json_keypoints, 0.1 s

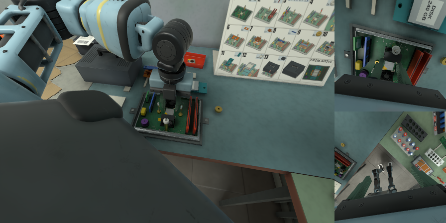R 387 -192 317, 0 0 -100, 0 -100 0, 110. L 415 240 41, 0 1 -100, 55 -83 -1, 34. Base. Head 43 54. Camera 198 50 400, 43 40 -81, 69 -73 0
{"right": {"points": [387.4, -191.5, 436.6, 387.3, -126.5, 316.7, 387.3, -256.5, 316.6]}, "left": {"points": [415.6, 239.5, 161.4, 430.1, 217.5, 41.3, 400.1, 262.7, 41.6]}, "base": [0.0, 0.0, 0.000], "head": [0.755, 0.941]}

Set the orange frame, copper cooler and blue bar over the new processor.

{"right": {"points": [387.3, -191.8, 436.1, 387.2, -126.7, 316.1, 387.2, -256.7, 316.1]}, "left": {"points": [418.5, 244.2, 193.8, 433.0, 222.1, 73.7, 403.0, 267.2, 74.0]}, "base": [0.1, -0.1, 0.000]}
